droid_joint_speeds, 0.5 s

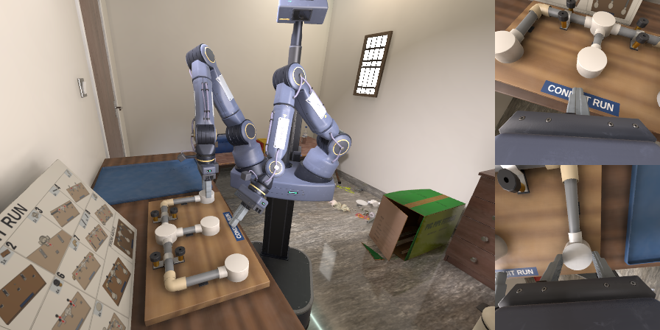R joints 26 15 16 133 -44 36 -98, 309 -272 61, 1 0 -100, -83 -56 -1, 57. L joints -64 63 -34 115 -29 -26 37, 442 -123 35, 50 -46 -73, -67 -74 1, 0. Torso joints 532. Base. Camera 1032 40 478, -91 -19 -36, -22 97 4

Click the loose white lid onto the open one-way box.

[0.01, 0.00, 0.00, -0.01, 0.00, 0.00, -0.02, 0.57, 0.00, 0.00, 0.00, 0.00, 0.00, 0.00, 0.00, 1.00, 0.001, 0.000, 0.000, 0.000]
